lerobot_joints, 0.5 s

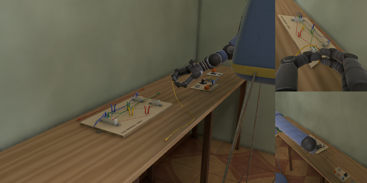R joints 41 83 -93 117 16 -5 129, 620 -414 147, 73 47 -50, 66 -66 35, 0, tips 0 -13 159, 15 5 160, -15 9 160. Torso joints 899. Base. Camera -66 1033 604, 52 -80 -31, -84 -54 0
{"j1.pos": 40.7, "j2.pos": 83.2, "j3.pos": -93.5, "j4.pos": 117.1, "j5.pos": 16.4, "j6.pos": -4.9, "j7.pos": 128.6, "grip.pos": 0, "thumb_x.pos": 0.0, "thumb_y.pos": -12.6, "thumb_z.pos": 158.7, "index_x.pos": 15.2, "index_y.pos": 4.7, "index_z.pos": 159.9, "middle_x.pos": -15.2, "middle_y.pos": 8.7, "middle_z.pos": 160.5, "t1.pos": 899.5, "forward.pos": 0.0, "left.pos": 0.0, "turn_left.pos": 0.0}

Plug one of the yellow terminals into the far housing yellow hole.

{"j1.pos": 35.4, "j2.pos": 65.2, "j3.pos": -91.4, "j4.pos": 103.4, "j5.pos": 42.7, "j6.pos": -7.7, "j7.pos": 140.3, "grip.pos": 0, "thumb_x.pos": 0.0, "thumb_y.pos": -7.7, "thumb_z.pos": 155.7, "index_x.pos": 15.2, "index_y.pos": 1.8, "index_z.pos": 158.2, "middle_x.pos": -15.2, "middle_y.pos": 3.9, "middle_z.pos": 158.3, "t1.pos": 899.9, "forward.pos": -0.1, "left.pos": -0.1, "turn_left.pos": 0.0}
